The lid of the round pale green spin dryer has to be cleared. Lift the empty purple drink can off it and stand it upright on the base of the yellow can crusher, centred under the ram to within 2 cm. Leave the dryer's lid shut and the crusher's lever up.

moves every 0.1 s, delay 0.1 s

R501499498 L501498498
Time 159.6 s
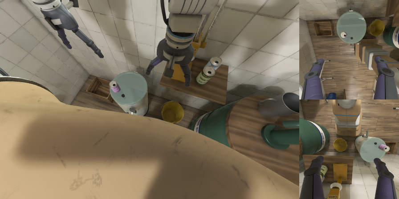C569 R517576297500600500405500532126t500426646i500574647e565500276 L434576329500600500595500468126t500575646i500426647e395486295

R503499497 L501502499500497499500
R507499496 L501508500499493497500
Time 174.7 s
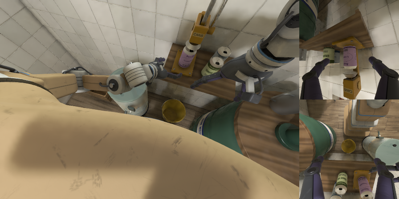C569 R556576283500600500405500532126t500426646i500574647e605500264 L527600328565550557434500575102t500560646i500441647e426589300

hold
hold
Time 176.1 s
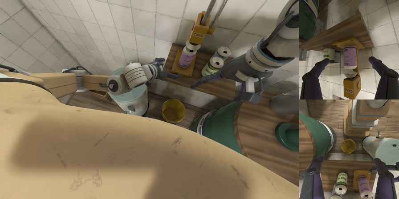C569 R556576283500600500405500532126t500426646i500574647e605500264 L527600327565550557434500575102t500560646i500441647e426589301

hold
hold
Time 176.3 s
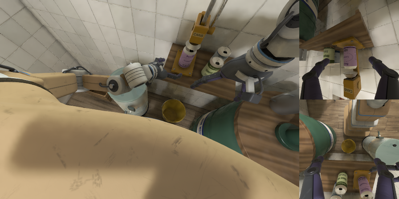C569 R556576283500600500405500532126t500426646i500574647e605500264 L527600327565550557434500575102t500560646i500441647e426589301

done
